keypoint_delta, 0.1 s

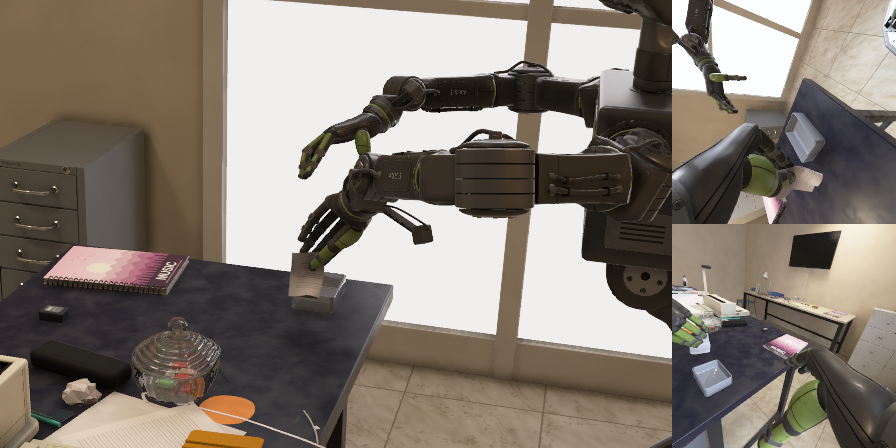R 30 618 1904, -12 83 -54, -94 -27 -19, 96, tips 15 -12 123, 21 106 124, 4 106 125, -13 107 122, -28 104 102. L 0 659 1611, -60 80 5, -22 -10 -97, 0, tips 15 -36 125, 20 -50 125, 5 -49 126, -13 -47 122, -28 -49 109. Camera 756, 1 35 94, 100 -4 0

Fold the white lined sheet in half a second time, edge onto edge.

R500500500 L494519466499499500499500500t502479492i500513495m500507497r500500499l500500500
